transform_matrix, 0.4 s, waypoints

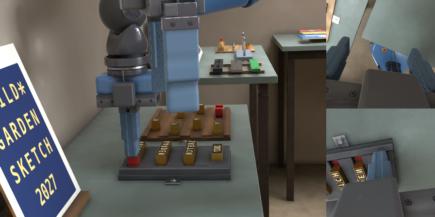R 570 -68 873, 0 0 -100, 97 -26 0, 0. L 550 265 1028, 0 0 -100, 0 -100 0, 94. Base. Camera 630 779 1125, -13 -97 -22, -99 14 -5
right matrix: 0.260 0.966 -0.003 0.570 0.966 -0.260 -0.002 -0.068 -0.003 -0.002 -1.000 0.873; gripper: 0.000
left matrix: 1.000 0.000 0.000 0.550 0.000 -1.000 0.000 0.265 0.000 0.000 -1.000 1.028; gripper: 0.094
base: 0.000 0.000 0.000

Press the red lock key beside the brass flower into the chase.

right matrix: 0.257 0.966 -0.002 0.570 0.966 -0.257 -0.003 -0.068 -0.003 -0.001 -1.000 0.865
